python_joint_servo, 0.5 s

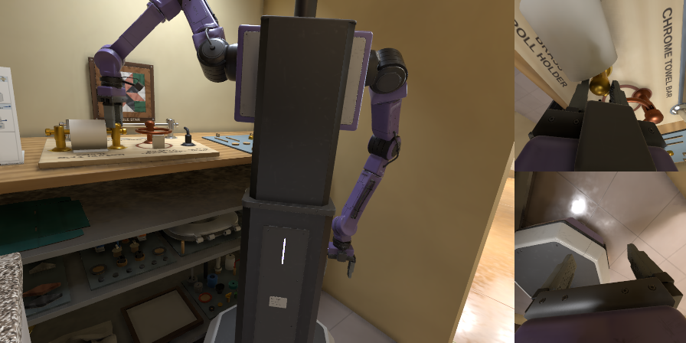R joints 38 22 40 62 -147 -25 118, 199 -242 420, 0 0 -100, 0 -100 0, 94. L joints 150 23 -81 118 53 -49 -6, 121 616 958, 0 0 -100, 100 8 0, 40. Torso joints 761. Base. Camera -774 35 1082, 96 7 -27, 10 -99 7
right.servo_j([0.668, 0.390, 0.691, 1.084, -2.567, -0.437, 2.053])
right.gripper.move(0.094)
left.servo_j([2.623, 0.398, -1.419, 2.064, 0.930, -0.860, -0.103])
left.gripper.move(0.040)
torso.move(0.761)
base.move(0.000, 0.000, 0.000)

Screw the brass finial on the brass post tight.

right.servo_j([0.669, 0.392, 0.693, 1.088, -2.570, -0.439, 2.055])
left.servo_j([2.463, 0.379, -1.435, 2.065, 1.168, -0.981, 0.899])
